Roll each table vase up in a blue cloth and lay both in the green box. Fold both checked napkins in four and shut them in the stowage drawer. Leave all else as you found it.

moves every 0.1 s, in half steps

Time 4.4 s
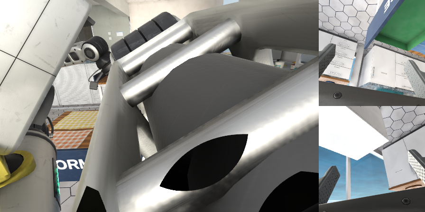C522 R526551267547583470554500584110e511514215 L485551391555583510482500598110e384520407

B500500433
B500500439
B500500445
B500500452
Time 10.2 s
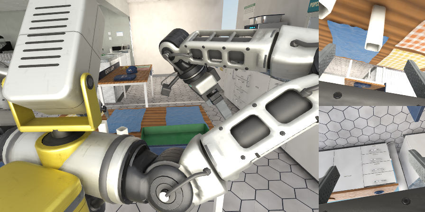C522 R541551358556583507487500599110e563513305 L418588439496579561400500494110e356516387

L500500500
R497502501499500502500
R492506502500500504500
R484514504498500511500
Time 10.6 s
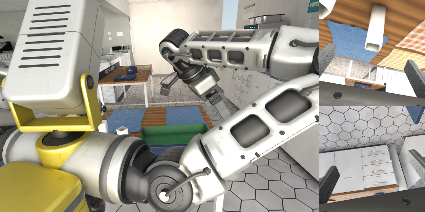C522 R540552358554584507487500599110e563513306 L417588439496579561400500494110e356516387

R474520508495500516500
R463526511495500520500
R453532509494502526500
R442536507492504533500
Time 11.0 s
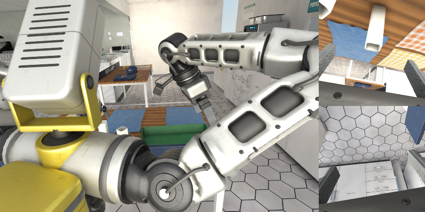C522 R531558360538592502488502599110e563513310 L417588439496579561400500494110e356516387

R430538507489506538500
R418536505486510543500e503512541
R406532502483514548500
R396526498478518552500
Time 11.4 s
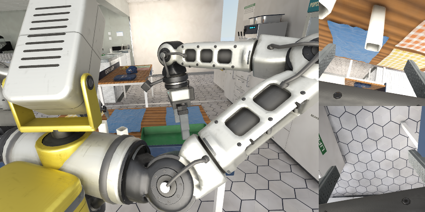C522 R511566361505599489495511599110e563515318 L418588439496579561400500494110e356516387

R385516494473524556500
R375504495467530559500e505528554
R371488497461534561500e505534559
R371470502454540561500e503538558
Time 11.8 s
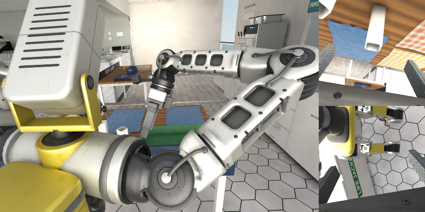C522 R484565360458585469507537592110e563520330 L418588439496579561400500494110e356516387

R373452510445544560500e500544558
R381438524435548559500e497550559
R393428539427550556500e498560557
R407424554418548551500e495566560
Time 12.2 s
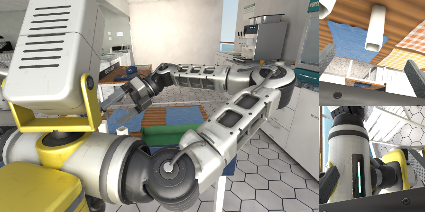C522 R461553365420545460511576564110e563530344 L417588439496579561400500494110e356517387

R420428571409546546500e488570558
R432436590403544542500e486578555
R443446610399544540500e484586551
R457462626401546536500e483580541
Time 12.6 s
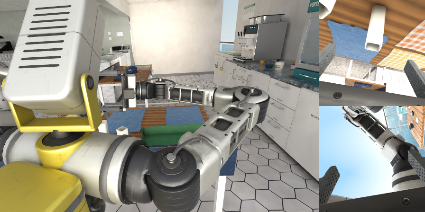C522 R445538388402486484488598487110e559547356 L418588439496579561400500494110e356516387

R474480633412548526500e483564529
R488496628424548518500
R501510619436546510500
R512522608442544503500
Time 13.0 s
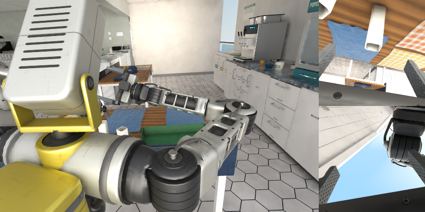C522 R443538412406476524467579448110e556558362 L418588439496579561400500494110e356517387

R521530597445542498500
R527540584449540493500
R532548568450538491500e495520504
R535554554452534490500e492526505
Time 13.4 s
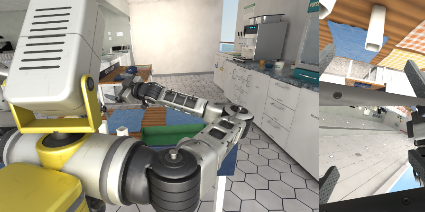C522 R449548432420499560449553432110e554562363 L417588439496579561400500494110e355517387

R535562539452528487500e492518505
R535562528453524486500e492516505
R533564515454520487500e492514505
R531564502456518488500e493514503
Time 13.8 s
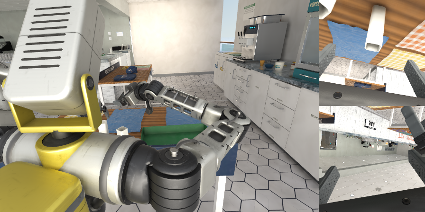C522 R457562437432530567441533426110e553566364 L417588439496579561400500494110e356517387

R530562492457516486500e493514503
R528556484460512485500e492508505
R527552479463510485500e496508502
R525546473466506487500e497510501
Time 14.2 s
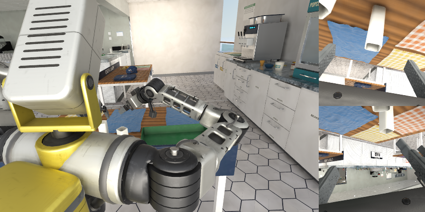C522 R463574433442556560437516424110e552569364 L417588439496579561400500494110e356516387

R524538472468504488500e497512501
R522534471470504487500e496508502
R519530472474502489500e496506502
R515524474480502490500e497506501
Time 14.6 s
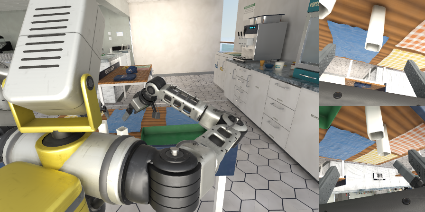C522 R468581427449572548436505423110e551571365 L417588439496579561400500494110e356517387

R513518478484500492500e497504501
R511514481485500493500e496502502
R510512487489500496500e496502502
R506508490493500496500e500502500
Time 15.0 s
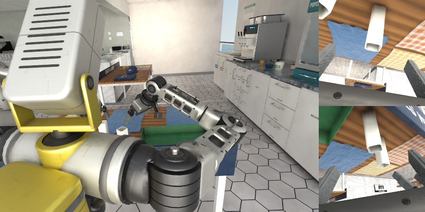C522 R470584423452578540436500423110e551572365 L417588439496579561400500494110e356517387

R503504495497500498500
hold
hold
R479528515498500496492 L495524520497500501492
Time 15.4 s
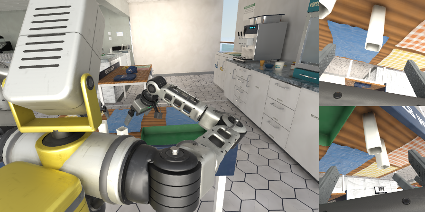C522 R470585423453579539436500423110e551572365 L418589439496579561400500494108e356517387

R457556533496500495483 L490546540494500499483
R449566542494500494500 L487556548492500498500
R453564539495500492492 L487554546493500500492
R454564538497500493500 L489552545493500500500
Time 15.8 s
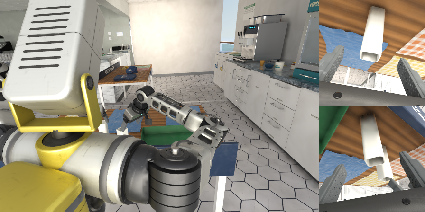C522 R459599432457583536436500423085e540575371 L415601450496582556400500494085e358521393

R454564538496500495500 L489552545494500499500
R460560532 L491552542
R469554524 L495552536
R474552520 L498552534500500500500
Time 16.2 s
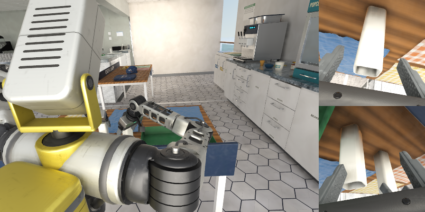C522 R451612438458584534436500423085e530580375 L413613459497584554400500494085e361526399

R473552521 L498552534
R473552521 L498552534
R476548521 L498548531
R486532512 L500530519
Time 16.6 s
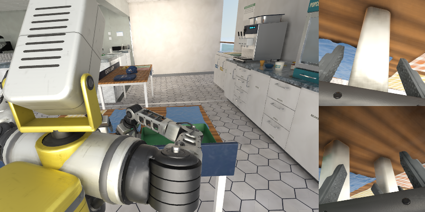C522 R446623442458584534436500423085e522584376 L413623465496584554400500494085e366532406

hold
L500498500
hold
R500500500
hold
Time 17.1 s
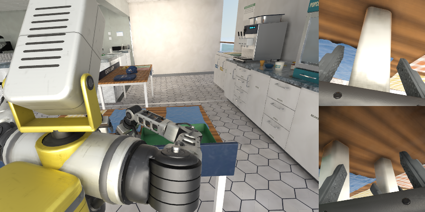C522 R445624443458584534436500423085e521585376 L413624466497584554400500494085e367533406

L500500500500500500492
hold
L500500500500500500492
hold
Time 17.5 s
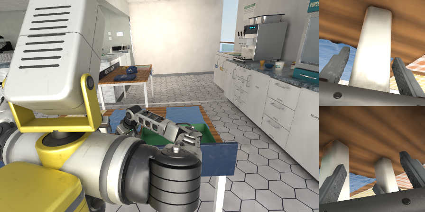C522 R445624443458584534436500423085e521585376 L413624466497584554400500494068e367533406

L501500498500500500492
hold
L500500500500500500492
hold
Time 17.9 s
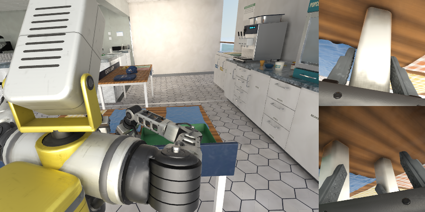C522 R445624443458584534436500423085e521585376 L413624466497584554400500494052e367533406

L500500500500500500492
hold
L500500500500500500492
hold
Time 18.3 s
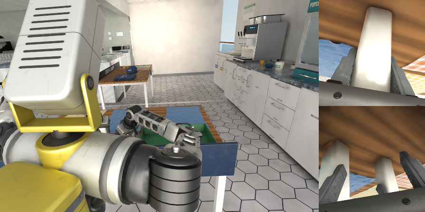C522 R445624443458584534436500423085e521585376 L413624466497584554400500494046e367533406

hold
hold
R512476491 L500458500
R524452479 L499418502
R529440475e539472498 L500398500
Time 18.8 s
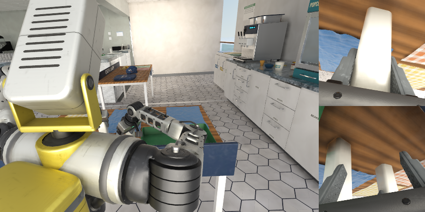C522 R449617440458584535436500423085e525583375 L413612466497584554400500494046e365529403

R527444479501498498500 L501402494500502500500
R521458492500490500500 L506416474500512500500
R515472502500482500500 L513432452500522500500
R514478508500478500500 L514438441502526501500
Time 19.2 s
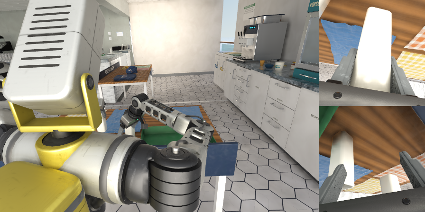C522 R453609438456584532442500419085e530578375 L414597460502584554400500503046e358522394

R511478509500478500500 L513440440500528500500
R512478507500478500500 L514440438500528500500
R512476507500478500500 L515440439500528500500
R514476508500480500500 L515438439500528500500
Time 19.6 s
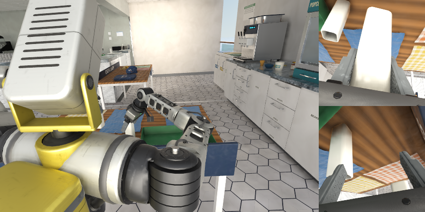C522 R456603440450584523459500409085e530575376 L418582445514584552404500526046e348521384

R514478508500480500500 L514438438500528500500e463518464
R514478508500478500500 L514438438500528500500
R514480508500480500500 L513442443500526500500
R509488505500488500500 L509464466500516500500
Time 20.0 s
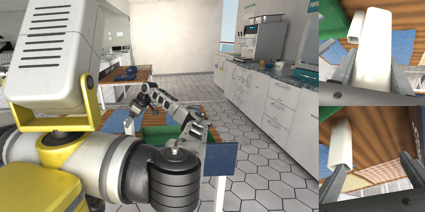C522 R459599442447584515473500404085e528572377 L420569432524584549411500545046e341525376

R502496501 L502488489
L500500500
hold
hold
hold
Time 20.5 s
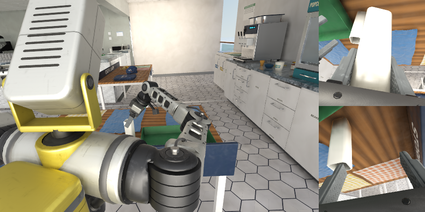C522 R459598442447584515473500404085e528572377 L420569432525584548411500546046e341525376

B504500500
B517500500
B532500500
B541500500
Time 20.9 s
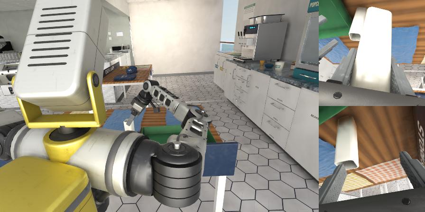C522 R461598448448584515473500404085e530572384 L422568438525584549411500545046e343525382

B541500500
B531500500
B514500500
hold
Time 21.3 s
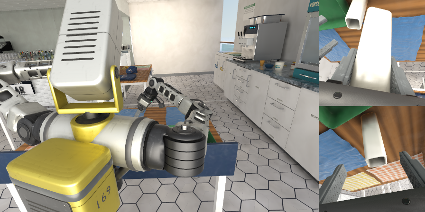C522 R466599462447584514473500404085e535572397 L427569452525584548411500545046e348525395

hold
hold
hold
hold
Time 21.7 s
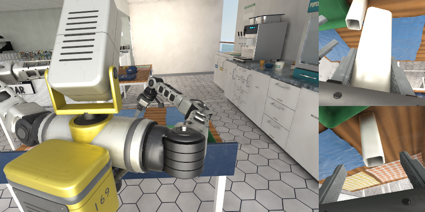C522 R465599461447584515473500404085e534572396 L427569451525584548411500545046e347525394

hold
R484524504
R470548508
R464558509
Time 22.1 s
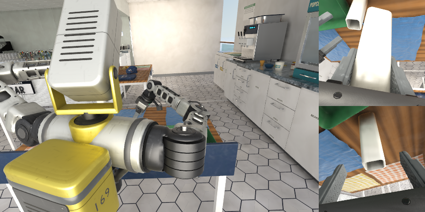C522 R462604462448584514473500404085e532574396 L427569451525584548411500545046e347525395

R464556509
R464558509
R466556510
R466556510
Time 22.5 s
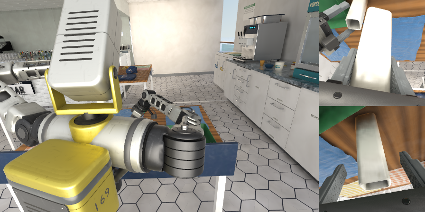C522 R455615464447584514473500404085e524579397 L427569451525584548411500545046e347525395

R467552508
R479532504
hold
hold
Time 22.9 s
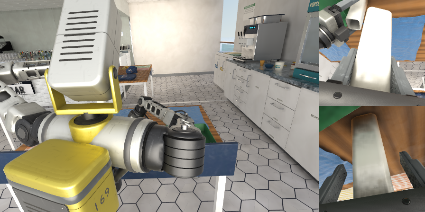C522 R450624465448584514473500404085e518582397 L427569451525584548411500545046e347525395

hold
R500500500500500500492
hold
R500500500500500500492
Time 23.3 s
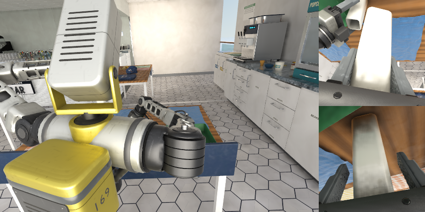C522 R450624465448584515473500404077e518582397 L427569451525584548411500545046e347525395

hold
R500498500500500500492
hold
R500500500500500500492
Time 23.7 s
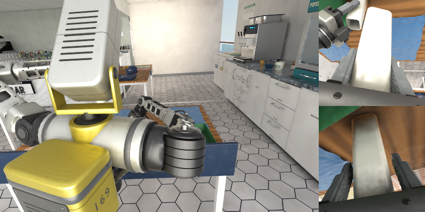C522 R450624465448584515473500404061e518582397 L427569451525584548411500545046e347525395

hold
R500500500500500500492
hold
R500500500500500500492
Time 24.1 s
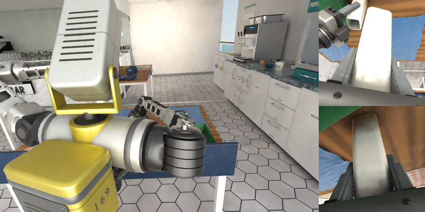C522 R450624465448584515473500404046e518582397 L427569451525584548411500545046e347525395

hold
hold
hold
R504458498
R509418496
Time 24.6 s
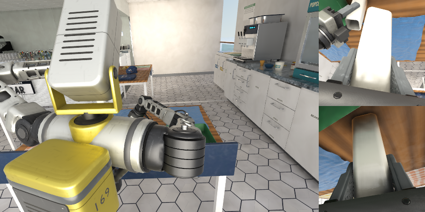C522 R450621465448584514473500404046e519580397 L427569451525584548411500545046e347525395

R513398494e522450511
R517406491500502500500e526452506
R535432481500514500500
R556460468499526502500
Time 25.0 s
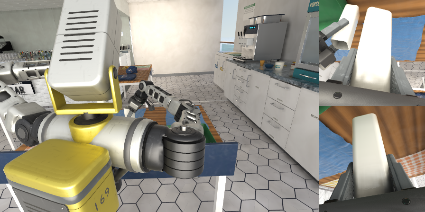C522 R455601463449584517469500405046e527572398 L427569451525584548411500545046e347525395

R568472461501530503500
R569476459500532500500
R567476458498532499500
R568474461500532500500
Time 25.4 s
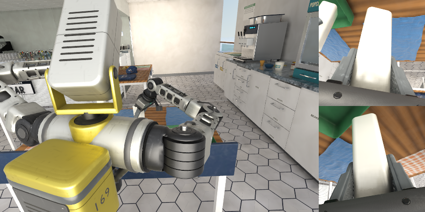C522 R470596454454584529447500415046e545573391 L427569451525584548411500546046e347525395

R569474462500532500500e568492461
R570474460499532502500e564488459
R569474459499532502500
R569474459500532500500
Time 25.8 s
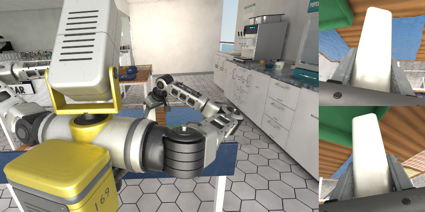C522 R485590445462584540427500431046e559571382 L427569451525584548411500546046e347525395

R569474462498532499500
R569474462498532499500
R570474460500532500500
R571474459500532500500
